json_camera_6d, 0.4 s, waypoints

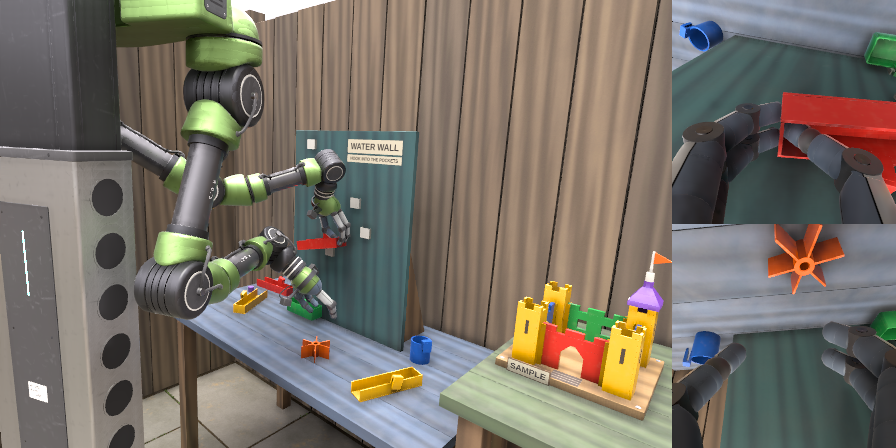R -38 231 1150, 35 74 57, -74 -16 66, 61, tips 0 -40 146, 12 38 147, -12 38 147. L 10 48 1296, 35 91 22, -70 10 70, 0, tips 0 5 144, 12 -8 146, -12 -8 146. Base. Camera 588, 4 -98 -18
{"right": {"position": [-0.038, 0.231, 1.150], "rotation": [-0.577, 0.653, -0.491, -0.737, -0.156, 0.658], "gripper": 0.061, "thumb": [0.000, -0.040, 0.146], "index": [0.012, 0.038, 0.147], "middle": [-0.012, 0.038, 0.147]}, "left": {"position": [0.010, 0.048, 1.296], "rotation": [-0.620, 0.403, -0.673, -0.703, 0.096, 0.705], "gripper": 0.000, "thumb": [0.000, 0.005, 0.144], "index": [0.012, -0.008, 0.146], "middle": [-0.012, -0.008, 0.146]}, "base": [0.000, 0.000, 0.000]}

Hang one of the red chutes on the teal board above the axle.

{"right": {"position": [-0.038, 0.231, 1.151], "rotation": [-0.577, 0.653, -0.491, -0.737, -0.156, 0.658], "gripper": 0.061, "thumb": [0.000, -0.039, 0.146], "index": [0.012, 0.039, 0.147], "middle": [-0.012, 0.038, 0.147]}, "left": {"position": [0.018, 0.059, 1.307], "rotation": [-0.622, 0.405, -0.671, -0.698, 0.101, 0.709], "gripper": 0.000, "thumb": [0.000, -0.022, 0.126], "index": [0.012, 0.016, 0.133], "middle": [-0.012, 0.015, 0.133]}, "base": [0.000, 0.000, 0.000]}
